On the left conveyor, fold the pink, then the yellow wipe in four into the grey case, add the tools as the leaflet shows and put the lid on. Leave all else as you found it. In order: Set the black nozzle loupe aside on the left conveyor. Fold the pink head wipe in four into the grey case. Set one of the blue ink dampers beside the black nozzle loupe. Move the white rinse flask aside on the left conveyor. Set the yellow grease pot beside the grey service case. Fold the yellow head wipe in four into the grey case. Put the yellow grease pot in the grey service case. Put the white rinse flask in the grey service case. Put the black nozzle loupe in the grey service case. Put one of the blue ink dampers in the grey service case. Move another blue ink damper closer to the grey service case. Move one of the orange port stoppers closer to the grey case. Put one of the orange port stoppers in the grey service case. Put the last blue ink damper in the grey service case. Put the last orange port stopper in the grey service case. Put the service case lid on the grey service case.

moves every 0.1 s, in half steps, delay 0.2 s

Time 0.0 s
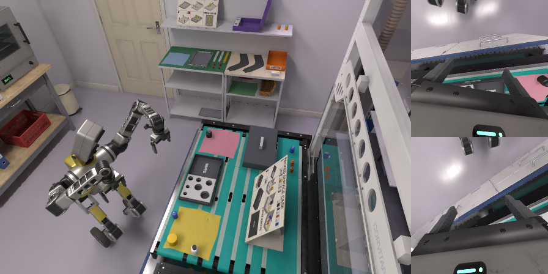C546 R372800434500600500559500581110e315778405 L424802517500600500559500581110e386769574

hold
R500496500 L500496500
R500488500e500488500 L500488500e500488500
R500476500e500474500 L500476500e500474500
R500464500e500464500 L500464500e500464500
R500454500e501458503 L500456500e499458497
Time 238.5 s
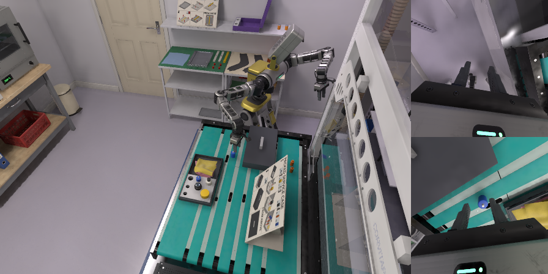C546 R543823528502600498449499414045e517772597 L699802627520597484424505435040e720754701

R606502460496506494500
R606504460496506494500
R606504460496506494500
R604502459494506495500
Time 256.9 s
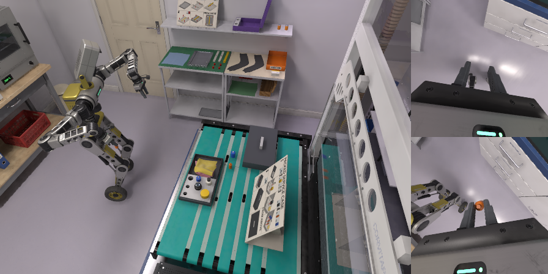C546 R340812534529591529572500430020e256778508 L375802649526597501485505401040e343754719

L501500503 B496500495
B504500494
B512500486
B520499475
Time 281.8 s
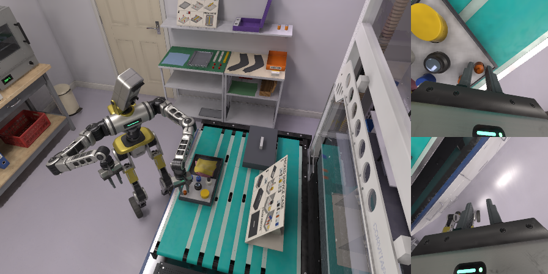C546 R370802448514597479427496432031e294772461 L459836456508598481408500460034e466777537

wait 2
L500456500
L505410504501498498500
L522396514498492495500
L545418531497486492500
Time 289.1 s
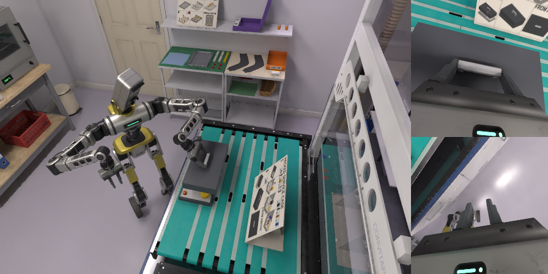C546 R370802448514597479427496432031e294772461 L492805490569571483476500403090e483763565

hold
L500498500
hold
hold
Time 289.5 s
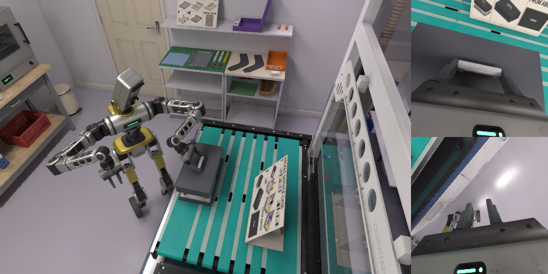C546 R370802448514597479427496432031e294772461 L485806486569571483476500403090e480763559

hold
L500522500
L500546500
L499552502
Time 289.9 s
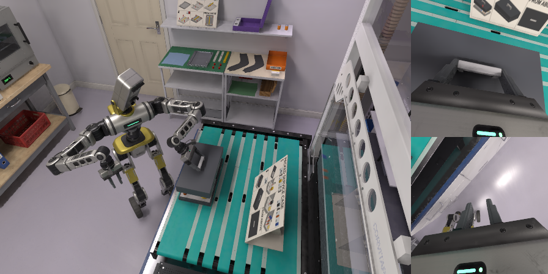C546 R370802448514597479427496432031e294772461 L485806486569571483476500403090e480763559

L499542502
L497532501
L500526500
L498522499
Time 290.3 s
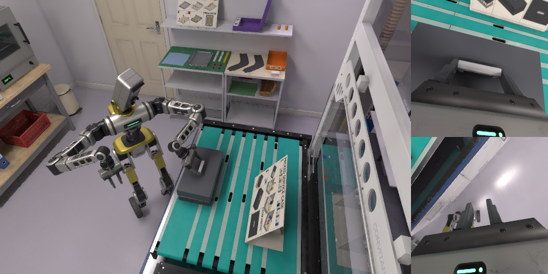C546 R370802448514597479427496432031e294772461 L485817486569571483476500403090e481768558

L499520502
L497510501
L498504499
hold
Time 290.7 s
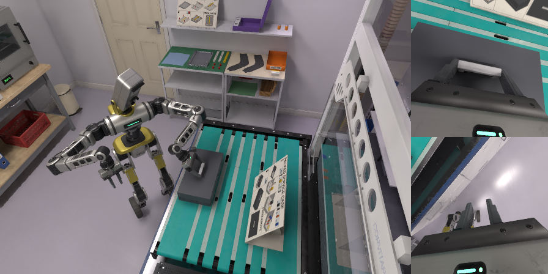C546 R370802448514597479427496432031e294772461 L485821486570570484476501403090e481771558

hold
L500500500498500504520
L500496500
hold
L500496500
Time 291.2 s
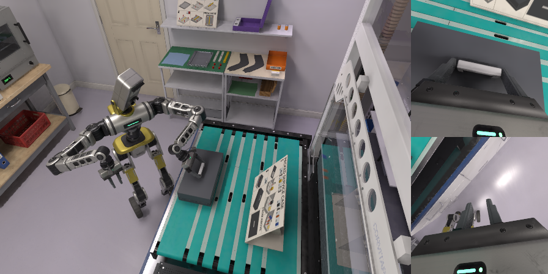C546 R370802448514597479427496432031e294772461 L485821486569571483476501403110e481771557

L498486499
L496472500
L489456504
L482442505
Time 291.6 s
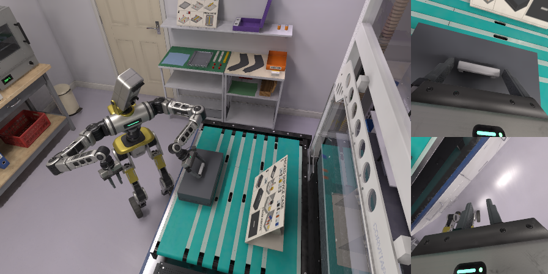C546 R370802448514597479427496432031e294772461 L485819486568571483476500403110e481770558

L473426507e493460501
L463414509e487448499
L457406511e478428499
L457414511e471418502
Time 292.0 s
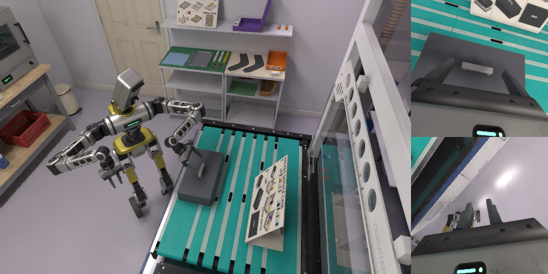C546 R370802448514597479427496432031e294772461 L480805487568571483476500403110e480764558

L473446507e479444503
Le491480500
L502500501500500500500
hold
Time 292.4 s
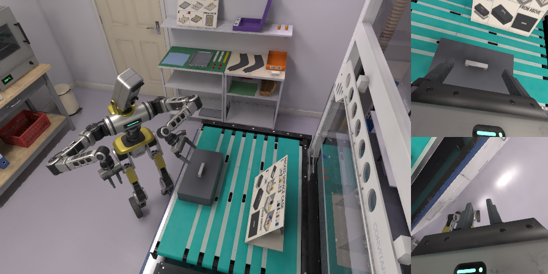C546 R370802448514597479427496432031e294772461 L473790489568571483476500403110e475750559

hold
hold
L501500498
hold
hold
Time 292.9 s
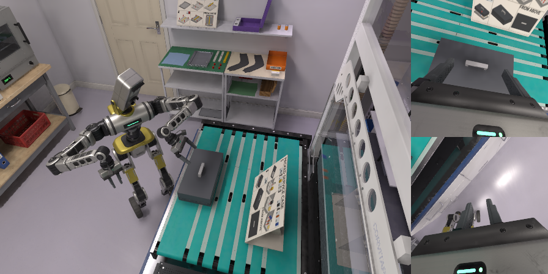C546 R370802448514597479427496432031e294772461 L473791489569571483475500403110e475750559

hold
hold
hold
hold
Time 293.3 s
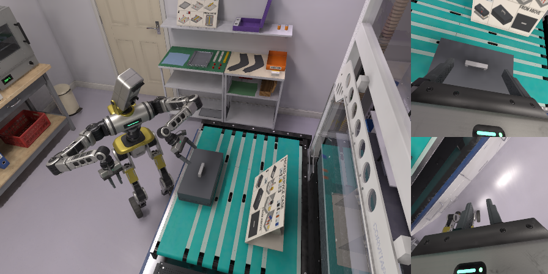C546 R370802448514597479427496432031e294772461 L473791489568571483476500403110e475750559

hold
hold
hold
hold
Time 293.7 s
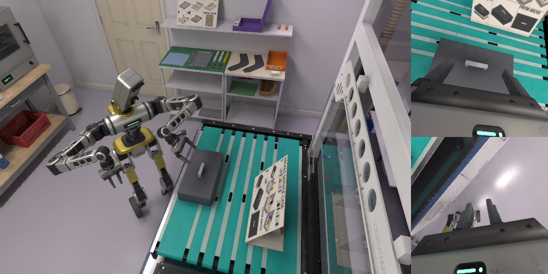C546 R370802448514597479427496432031e294772461 L473791489568571483475500403110e475750559

done
